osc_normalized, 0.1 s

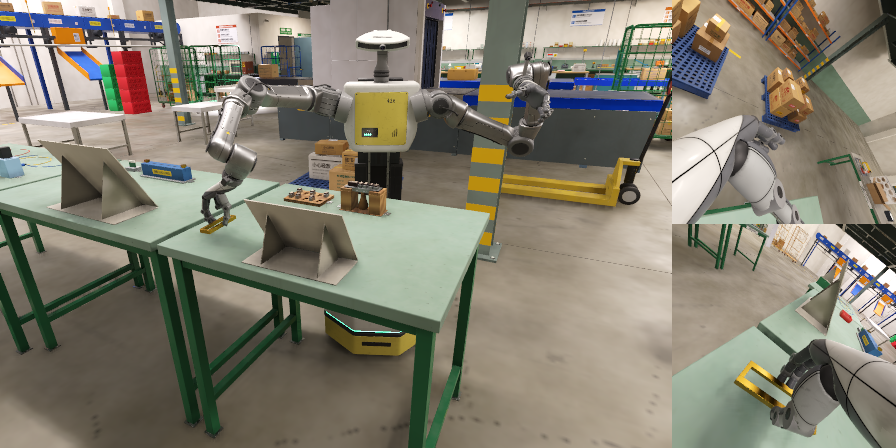R 667 -530 52, 1 1 -100, -30 -95 -2, 32, tips 15 28 133, 25 77 135, 7 76 135, -11 45 61. L 461 455 388, 78 -59 -21, -47 -77 42, 104, tips 9 10 133, 25 -112 135, 6 -113 135, -11 -113 131. Base. Camera 1832 -49 540, -92 -8 -39, -8 100 -2

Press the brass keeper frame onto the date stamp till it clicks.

[-0.063, 0.118, 0.055, 0.022, -0.006, -0.116, 0.65, 0.000, 0.000, 0.000, 0.000, 0.000, 0.000, 0.000, 0.000, 0.000, 0.000, 0.000, 0.000, 0.002, 0.003, -0.002, 0.000, 0.000, 0.000, -1.00, 0.000, 0.000, 0.000, 0.000, 0.000, 0.000, 0.000, 0.000, 0.000, 0.000, 0.000, 0.000, 0.000, 0.000, 0.000]
